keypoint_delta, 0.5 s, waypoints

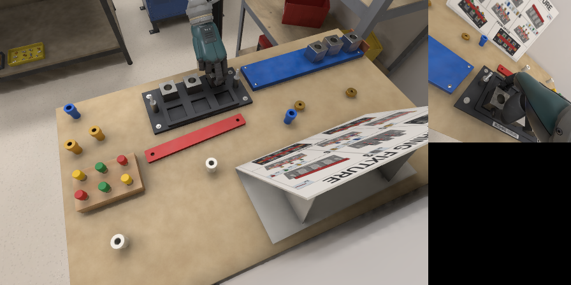R 6 483 478, 1 100 -1, 37 -1 -93, 38, tips 15 21 124, 23 74 125, 6 74 125, -10 43 56, -22 42 51. Base. Camera 1386, 0 89 46, 100 0 0

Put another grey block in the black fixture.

R500506499505501487493501514t504536487i498481495m499482494r500500500l500500500 B500500500
